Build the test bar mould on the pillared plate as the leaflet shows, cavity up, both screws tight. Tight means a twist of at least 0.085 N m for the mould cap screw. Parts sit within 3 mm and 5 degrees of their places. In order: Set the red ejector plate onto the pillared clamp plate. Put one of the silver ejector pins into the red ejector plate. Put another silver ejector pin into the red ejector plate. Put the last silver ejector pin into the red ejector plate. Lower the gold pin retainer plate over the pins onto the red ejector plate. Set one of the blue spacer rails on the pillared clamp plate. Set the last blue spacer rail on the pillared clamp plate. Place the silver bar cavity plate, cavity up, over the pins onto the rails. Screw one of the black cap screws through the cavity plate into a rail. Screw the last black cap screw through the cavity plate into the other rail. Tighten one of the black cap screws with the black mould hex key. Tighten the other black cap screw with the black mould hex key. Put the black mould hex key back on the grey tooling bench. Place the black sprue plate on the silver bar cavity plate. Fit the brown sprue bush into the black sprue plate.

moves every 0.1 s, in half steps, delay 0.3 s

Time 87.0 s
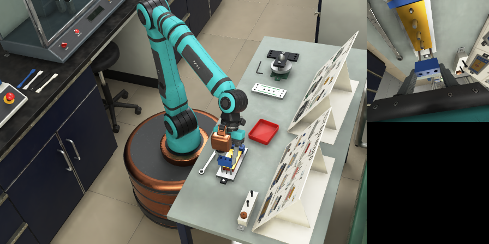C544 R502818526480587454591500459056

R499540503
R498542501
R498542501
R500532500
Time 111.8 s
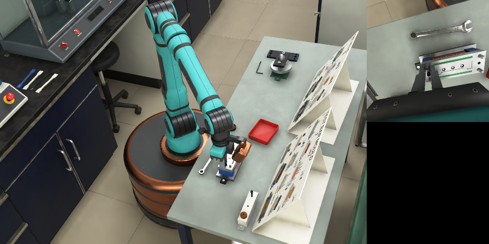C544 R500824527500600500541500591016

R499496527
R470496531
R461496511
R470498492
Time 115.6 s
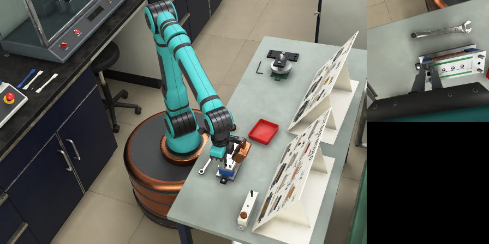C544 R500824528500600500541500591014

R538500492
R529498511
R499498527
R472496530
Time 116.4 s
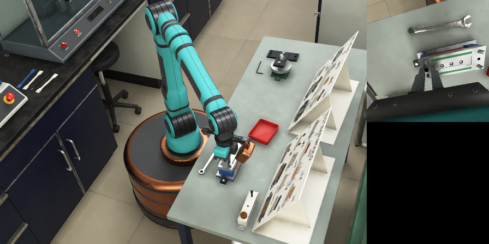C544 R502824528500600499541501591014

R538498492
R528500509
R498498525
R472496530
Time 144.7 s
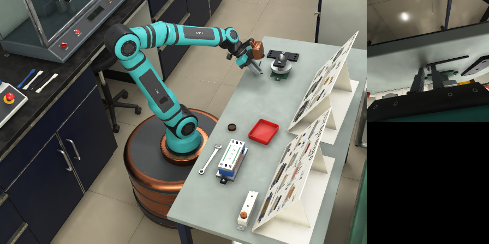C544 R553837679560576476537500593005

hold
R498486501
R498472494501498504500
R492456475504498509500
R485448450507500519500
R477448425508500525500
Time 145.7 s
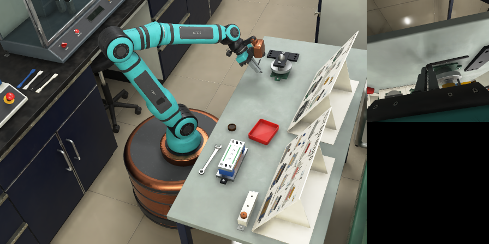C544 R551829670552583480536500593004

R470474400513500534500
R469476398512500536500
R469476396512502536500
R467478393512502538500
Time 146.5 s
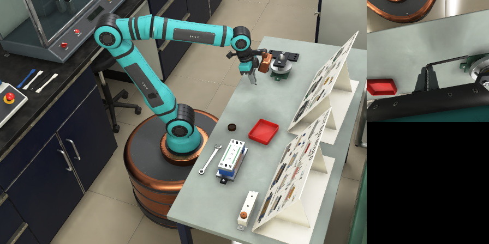C544 R541820637516599494536499593004

R459478361517500549500
R457480360515500550500
R457482360515500550500
R457482360515500550500
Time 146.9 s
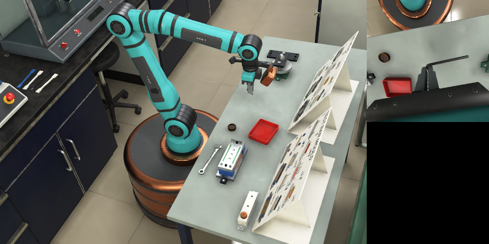C544 R535816616492600504536499593004

R456484358518500551500
R458486358518500551500
R458490358518500551500
R460494363515498550500
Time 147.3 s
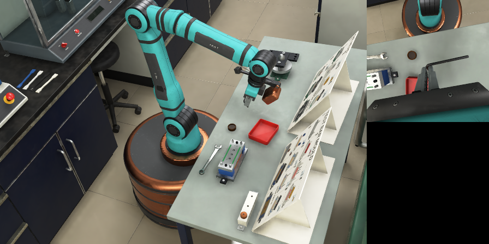C544 R528813594467593514536499593004

R462500369515498548500
R466510386512498542500
R472522406511498534500
R482528436508498525500
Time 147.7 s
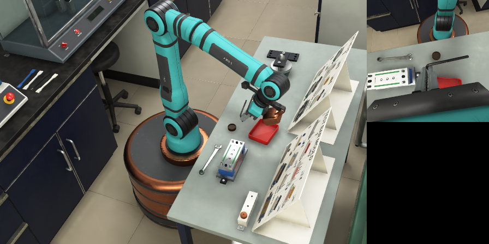C544 R522812571443579523536499593004

R490530463
R494522485
R497512497499500503500
hold
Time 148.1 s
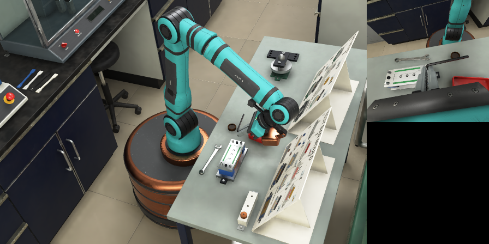C544 R518815556430566527536499593004

hold
hold
hold
hold
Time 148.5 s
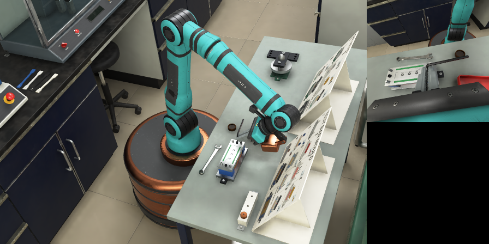C544 R517818555429564527536500593004

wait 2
R497500503499494498500
R494502502499490498500
R495502504
R496504501
R499506503
R498506501
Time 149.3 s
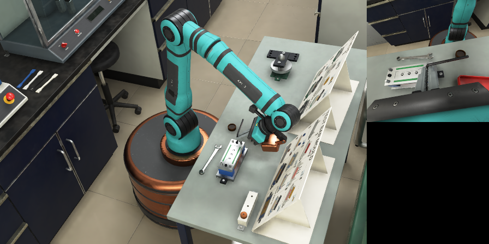C544 R517818555428565525533500594004

R498504501500504500500
R498504501500508500500
R498504501500512500500
R501504502499512498500
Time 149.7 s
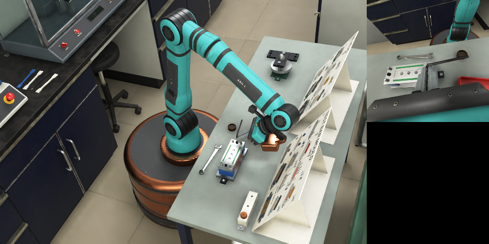C544 R517819555428565524532500595004

R501502502499512498500
R501500502499510498500
R501500502500508500500
hold
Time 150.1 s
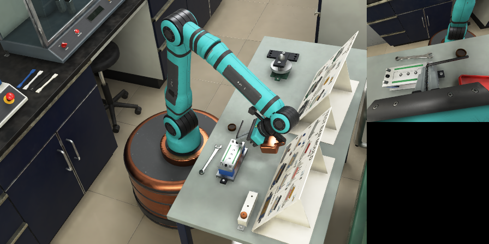C544 R517820555430565528538500593004

hold
hold
R498500501499500498500
hold
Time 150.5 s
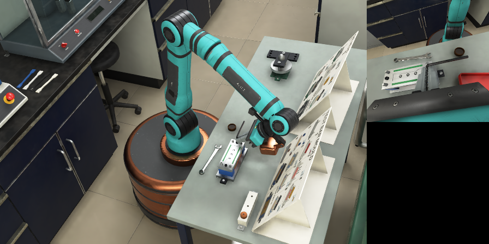C544 R517820555430565531541501591004

hold
R499500503500500500510
hold
hold
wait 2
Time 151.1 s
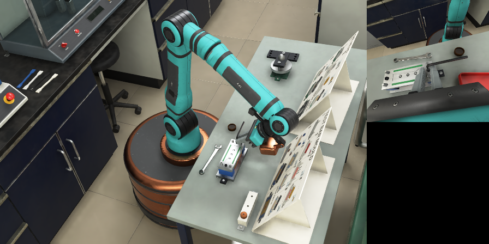C544 R517820555431565531541500591014

hold
R504492498
R511486495
R518480492
R524476489
R521478493
R515482495499500498500
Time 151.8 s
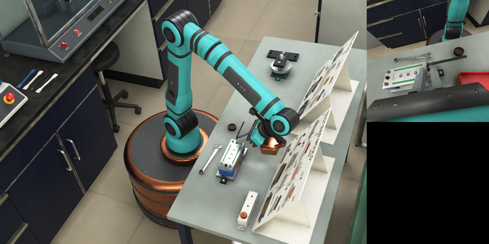C544 R518819554431565531541500591014

R509484500498506496500
R502484505497514493505
R499486512491530486500
R496486515485546478500
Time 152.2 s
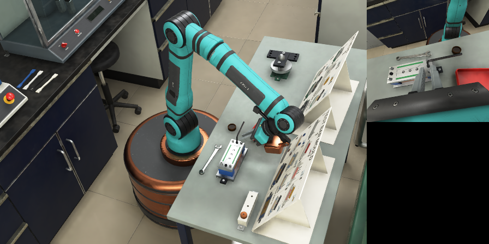C544 R521816553431566531542500591014

R497486520478562471500
R499486522473572468500
R499488521467580467500
R498490518464582471500
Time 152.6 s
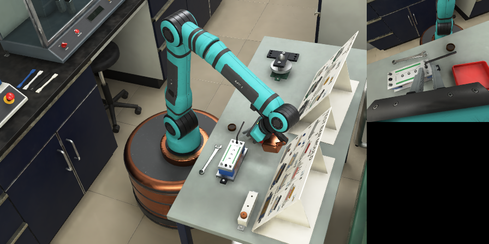C544 R521814555446574540561501579019

R497490516460584477500
R496492514457584482500
R494494513453584486500
R492494510453582490500
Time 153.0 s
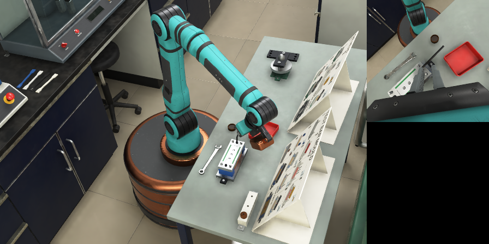C544 R521812558479589541590501544019

R490496508454578496500
R487498507458574500500
R488502506464564505500
R489506506471552506500
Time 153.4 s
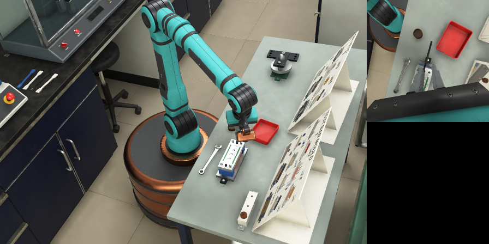C544 R520812559500598521600501498019

R491510504480536504500
R492512502487522504500
R494516502494512502500
R498518501
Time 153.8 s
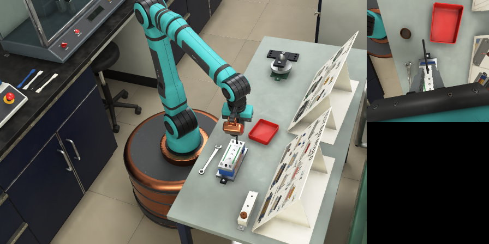C544 R518813560501600502594500466019

R499520503
R499518503
R499516503
R499512503
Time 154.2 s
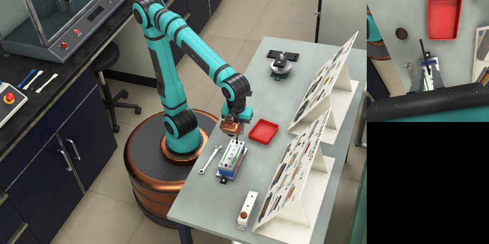C544 R518816560500600500592500461019

hold
hold
R500498500
hold
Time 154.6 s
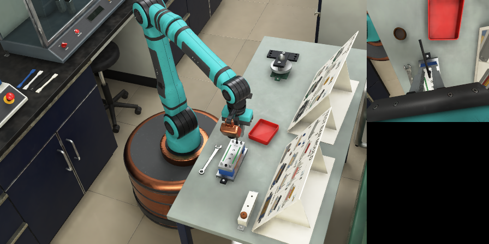C544 R518818560500600500592500461019

hold
hold
R499498503500500500481
hold
hold
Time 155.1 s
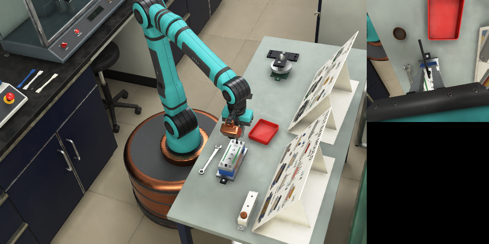C544 R518818560500600500592500461019

hold
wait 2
R500498500500514500500
R504498498500530500500
R505498498500542500500
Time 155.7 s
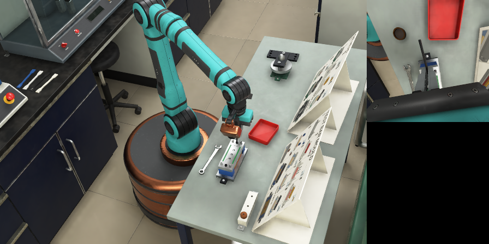C544 R518818560500600500592500461004

R507498496500544500500
R507498496499546498500
R507498496499546498500
R505498494497546500500
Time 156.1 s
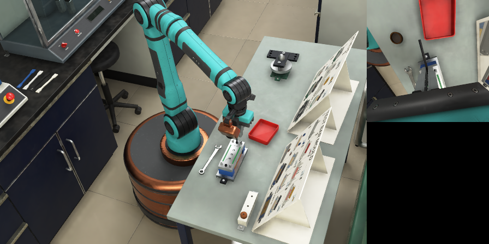C544 R519818560500600500583500444004

R506498495498544501500
R504498496499532501500
hold
R500498500498508499500
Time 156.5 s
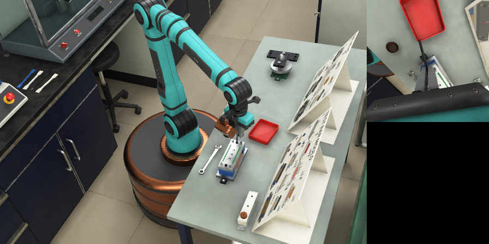C544 R520818559500600500567500425004

R500498500
hold
hold
R500486500
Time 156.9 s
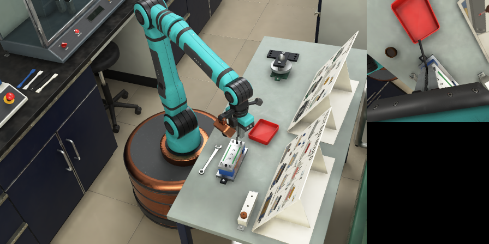C544 R520818558501600500561500421004

R498474499497498500500
R491462486498486499500
R481454473500470497500
R467462451502450497500
R457470436504434498500
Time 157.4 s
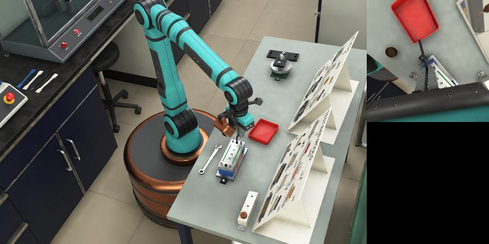C544 R520816558500600500562500421004

R449478426504422499500
R447488422504418499500
R446496423506420498500
R449506427506424499500
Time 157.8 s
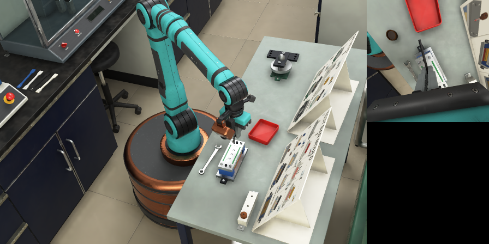C544 R514810548502600502584500446004

R455514439504434501500
R464522453502448500500
R476524471500466500500
R487526485
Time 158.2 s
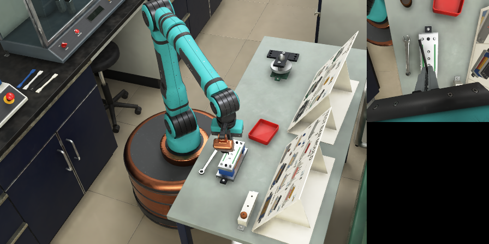C544 R506811536501600507599500487004

R494518496
R498508500500498500500
R500500502
hold
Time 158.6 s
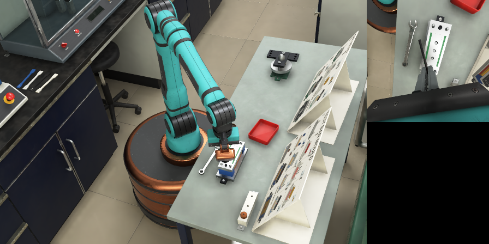C544 R502815532500600507600500502004

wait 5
R500500504498492498500
R498504504494486494500
R498504504
R498504504
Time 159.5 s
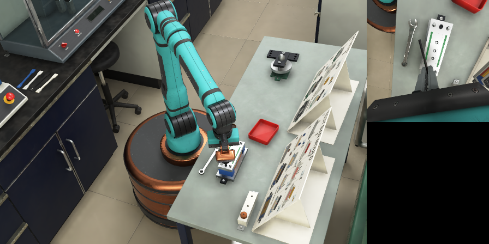C544 R503816532500600507600500502004

R500506502
R500506502
R502506502500504500500
R502502502500508500500
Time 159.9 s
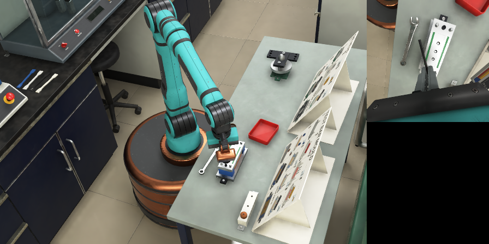C544 R502817532502600505600498508004

R502504502500512500500
R502502502502512500500
R502502502500512500500
R502500502500510500500
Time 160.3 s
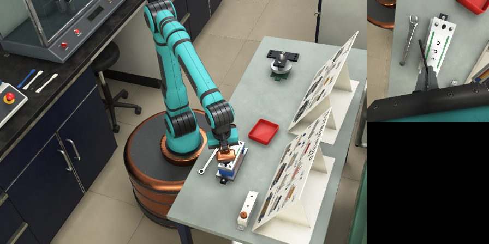C544 R503818532502600505600498505004

hold
hold
hold
hold
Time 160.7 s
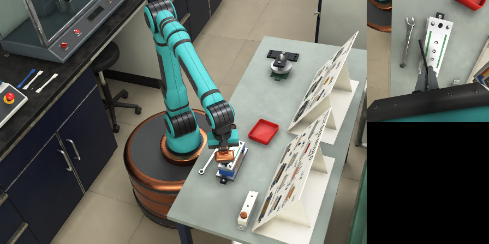C544 R503818532502600504600498499004

hold
R502500502500514498500
R506500502500530498500
R508500502500542498500
R508500501500546500500
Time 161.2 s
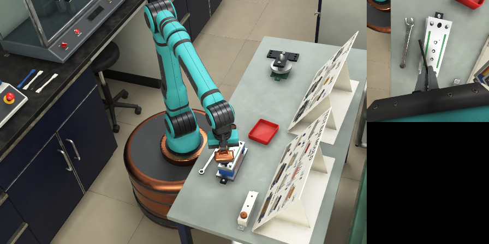C544 R503818532502600504600498497004

R508500501500546500500
R508500500500546500500
R508500500502546499500
R508500499502544499500
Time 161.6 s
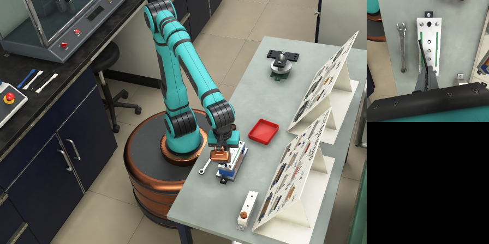C544 R504818532503600504596498473004

R506500500502534499500
hold
hold
R501500502499504498500
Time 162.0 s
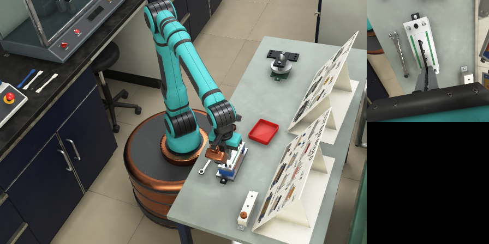C544 R505818531504600503588498452004

hold
hold
hold
R501500502500502500510
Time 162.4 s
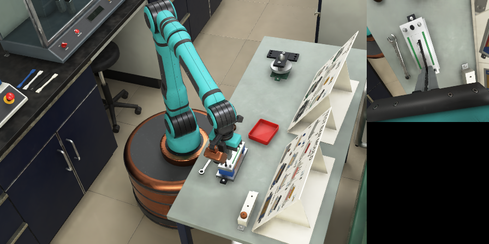C544 R505818531504600503586498449004

hold
hold
hold
hold
R499498503
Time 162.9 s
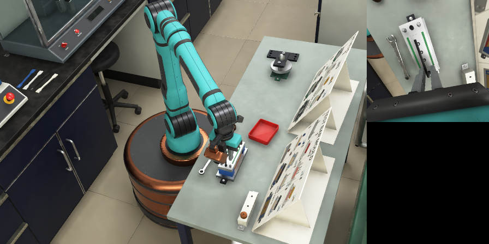C544 R506819531504600503586498449014

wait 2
R499490503
R498480501
R498470501
R497464502
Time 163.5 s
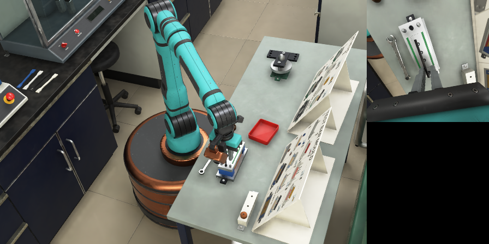C544 R506819531504600503586498448014

R498468501
R498474501502498499500
R500484500503492498500
R503492501507484496500
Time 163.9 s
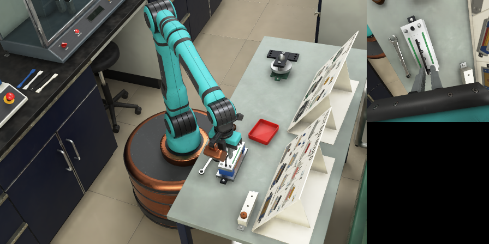C544 R505814531504600503586498448014

R505498501515466494500
R510500501523448492500
R511500499531432491500
R511500500538420493500
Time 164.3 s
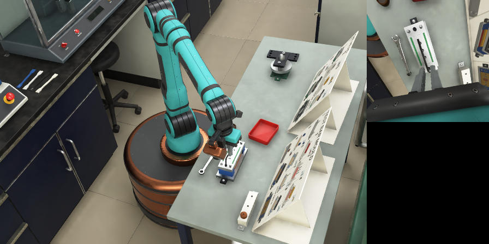C544 R506812531505600505588498453014

R508502500543414496500
R508502499543412501500
R504502496544412506500
R502502494543412514500
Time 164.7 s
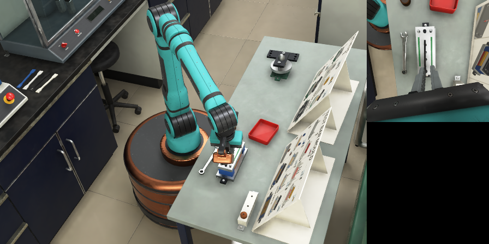C544 R507812531503597525599499489014

R500502492541412519500
R499502491538412524500
R498502490536416527500
R499504487530420530500
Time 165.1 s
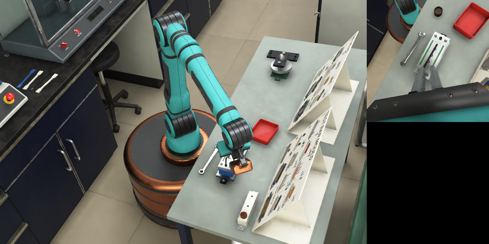C544 R508813530482588544592500539014

R499506486523432528500
R499508487516444523500
R498510491510460517500
R498512497506474510500
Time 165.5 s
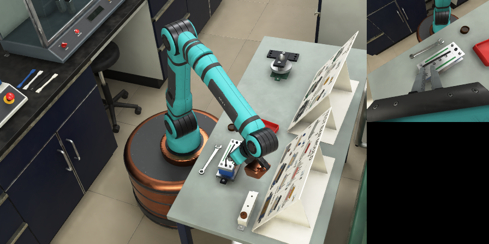C544 R508814528448573543564500577014

R492516502
R484516508
R480516510
R481514511
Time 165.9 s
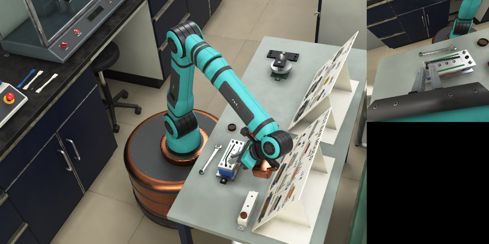C544 R508816526432565534544500590014

R486510509
R492506506
R495502504
hold
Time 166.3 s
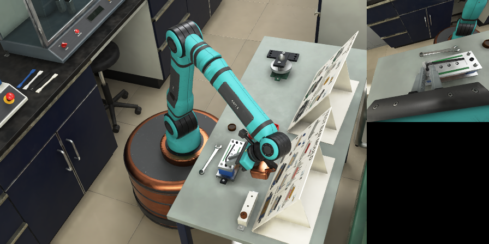C544 R505819527432565533544500590014

hold
hold
R499498503
hold
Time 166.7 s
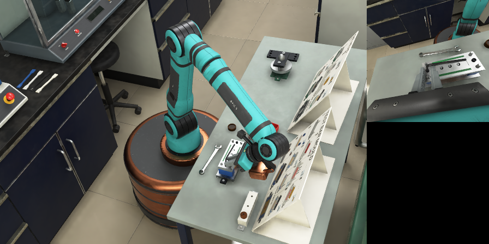C544 R504820527432565533544500590014

hold
R499498503501500502486
hold
hold
R503496505500500500500
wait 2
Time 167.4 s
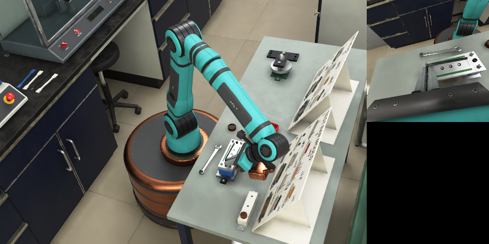C544 R504820527431564533543500590004

R503484505
R503470512501500497500
R510458531498500492500
R516454557493500486500
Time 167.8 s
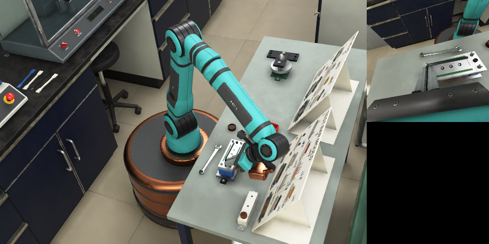C544 R504820527431564533543501590004

R525460590489500477500
R534470619485500467500
R543480637483498464500
R546490644481498460500
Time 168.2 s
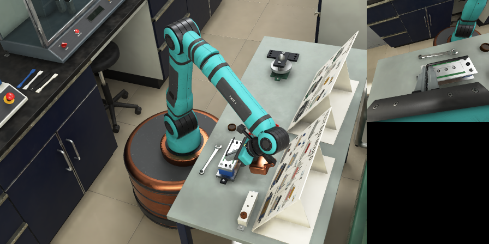C544 R506814532434568531543500590004

R548496645481498460500
R547500646484500459500
R547504648484500459500
R547506648484500459500
